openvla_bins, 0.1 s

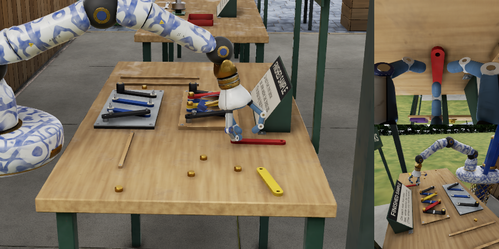R 161 30 1731, 30 91 30, 54 -42 73, 41, tips 0 -29 132, 25 14 132, -25 14 133. Base. Camera 1491, 0 -94 -34

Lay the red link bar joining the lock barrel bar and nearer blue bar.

128 133 129 128 128 128 74 128 128 128 128 128 128 128 128 128 128 128 128
